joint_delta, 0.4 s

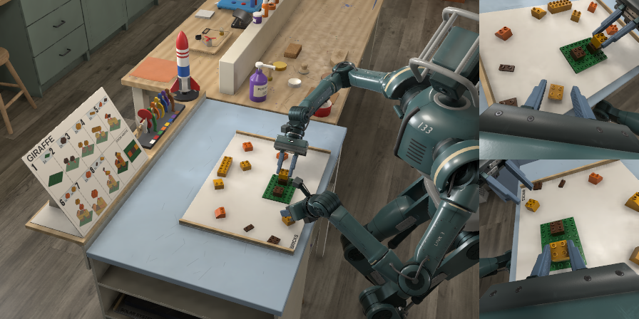R joints 57 61 -72 111 -89 40 -26, 470 -145 61, 32 67 -67, 90 -43 0, 31. L joints 34 31 -38 109 -119 70 -18, 481 49 66, 31 -65 -70, -90 -43 0, 48. Torso joints 307. Base. Camera 785 1240 1221, -9 -78 -62, -99 10 2

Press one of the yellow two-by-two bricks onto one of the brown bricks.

R497492497494493496502469 L500500500499500500500500 B500500500
